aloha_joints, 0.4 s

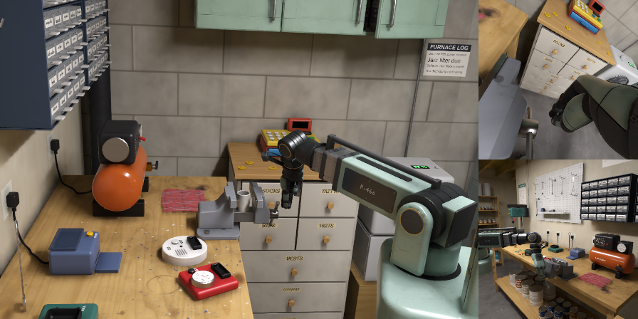R joints 35 94 35 20 -21 -79 53, 435 -332 69, -2 19 -98, 4 -98 -19, 0, tips 15 42 123, 24 50 126, 6 50 125, -10 42 59. Torso joints 625. Camera 228 1160 738, 23 -92 -33, -97 -26 5
[0.616, 1.646, 0.035, 0.020, -0.370, -1.375, 0.931, 0.00, 0.015, 0.042, 0.123, 0.024, 0.050, 0.126, 0.006, 0.050, 0.125, -0.010, 0.042, 0.059, 0.625]

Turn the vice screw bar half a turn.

[0.337, 1.661, 0.014, 0.001, -0.747, -1.603, 1.281, 0.00, 0.015, 0.044, 0.123, 0.024, 0.049, 0.125, 0.006, 0.050, 0.125, -0.010, 0.042, 0.060, 0.625]
